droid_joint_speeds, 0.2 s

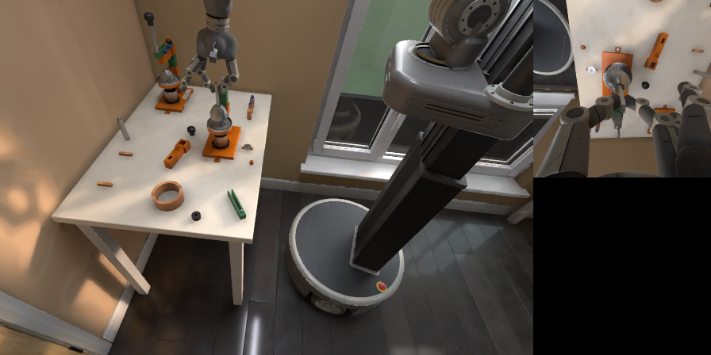R joints -14 40 -3 100 -10 40 -17, 639 110 1019, 10 -1 -99, 95 31 9, 1, tips 0 -14 175, 30 99 175, 0 11 177, -30 100 175. Torso joints 915. Base. Camera 254 767 1426, 18 -65 -74, -93 -35 8

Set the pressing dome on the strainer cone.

[0.01, 0.13, 0.01, -0.03, 0.03, -0.11, 0.03, 1.00, 0.000, 0.000, 0.000, 0.000, 0.000, 0.000, 0.000, 0.000, 0.000, 0.000, 0.000, 0.000, 0.000, 0.000, 0.000, 0.00]
